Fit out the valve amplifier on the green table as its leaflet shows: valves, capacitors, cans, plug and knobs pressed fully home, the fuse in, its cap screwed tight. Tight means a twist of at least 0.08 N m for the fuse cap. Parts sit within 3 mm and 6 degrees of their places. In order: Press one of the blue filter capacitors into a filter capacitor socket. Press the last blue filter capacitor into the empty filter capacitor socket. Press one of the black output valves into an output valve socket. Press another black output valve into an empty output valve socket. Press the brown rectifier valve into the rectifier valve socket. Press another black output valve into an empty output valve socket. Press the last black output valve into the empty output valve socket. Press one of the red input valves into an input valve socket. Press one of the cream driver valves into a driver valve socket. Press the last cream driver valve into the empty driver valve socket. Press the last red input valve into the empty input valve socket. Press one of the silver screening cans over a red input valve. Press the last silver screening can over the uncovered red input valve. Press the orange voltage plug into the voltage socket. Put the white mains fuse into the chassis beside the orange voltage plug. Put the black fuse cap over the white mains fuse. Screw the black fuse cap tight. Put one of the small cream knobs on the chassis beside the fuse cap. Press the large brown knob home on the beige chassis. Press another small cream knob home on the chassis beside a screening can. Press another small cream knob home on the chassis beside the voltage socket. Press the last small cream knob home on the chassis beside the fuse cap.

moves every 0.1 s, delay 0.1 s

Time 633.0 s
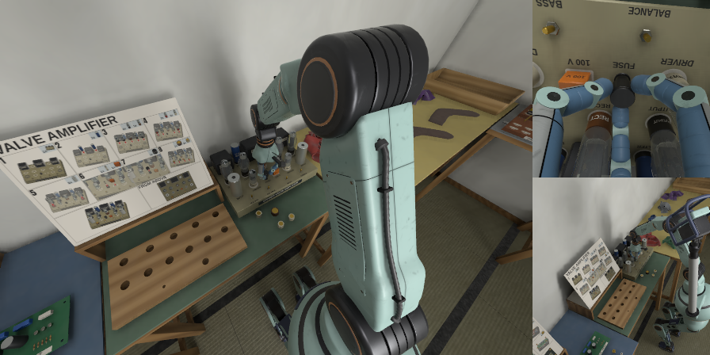C550 R498634370500600500402500479023t500481647i519509647m483509646e525523304

R500500500500455500500t500497500i501501500m499501500
R500500500500456500500i500501500m499501500
R500500500500459500500
R500500500500473501500t500499500m499501501
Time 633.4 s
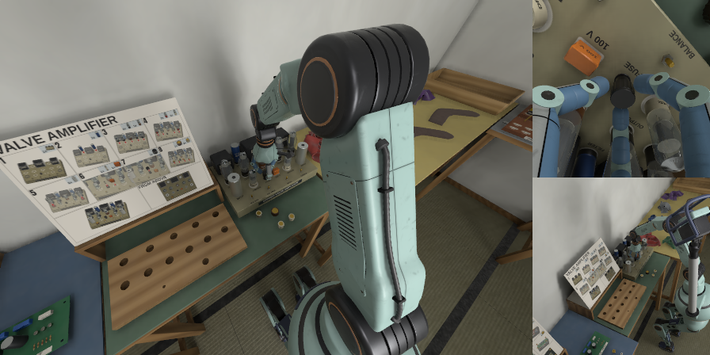C550 R498634370500600500436500424029t500478647i521510647m481511646e525523303

hold
Ri500501500
hold
Rt500505500i495498500m505497500
hold
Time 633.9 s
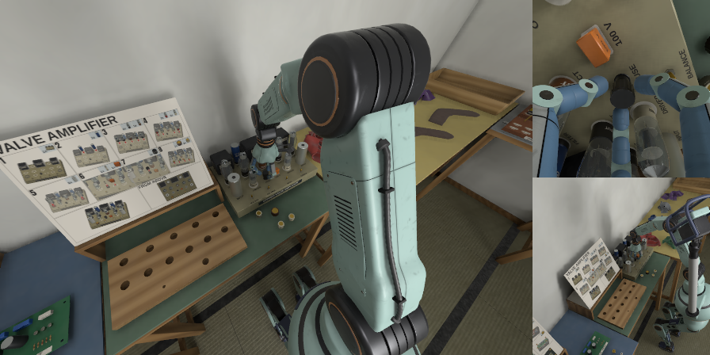C550 R498634370499600500455500410031t500477647i521511647m479512647e525522303

Rt500505500m505497500
Rt500505500i495497500m505497500
R500500500500504499500t500505500i499500499m501500499
R500500500500519499500t500501500i497499499m503499499
